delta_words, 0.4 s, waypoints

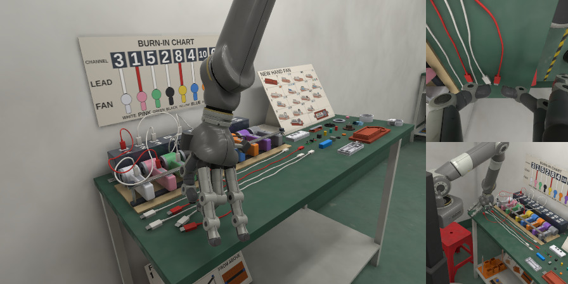R -56 292 442, -30 95 -14, 51 3 -86, 18, tips 0 -23 157, 30 120 161, 0 18 159, -30 120 162. Base. Camera 341, -2 33 94, 100 7 0

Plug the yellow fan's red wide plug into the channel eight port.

R left 2 down 11 near 5 tipnear 2 cw 2 open 2t500501501i500505495m500502501r500505495 B500500500
